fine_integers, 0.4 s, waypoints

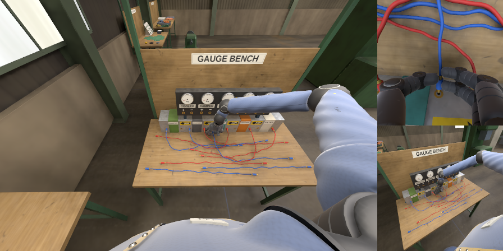R 785 -318 43, 28 -3 -96, 11 99 0, 4, tips 0 -14 159, 15 11 160, -15 14 161. Base. Camera 137 -19 882, 67 -9 -74, -14 -99 0
78502,-31764,4292,1571,28558,-191,389,0,-1428,15878,1517,1067,16019,-1517,1357,16110,0,0,0

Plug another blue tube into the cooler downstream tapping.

79417,-31856,4562,1580,28560,-181,11,0,-888,15552,1517,718,15844,-1517,676,15795,5,1,0
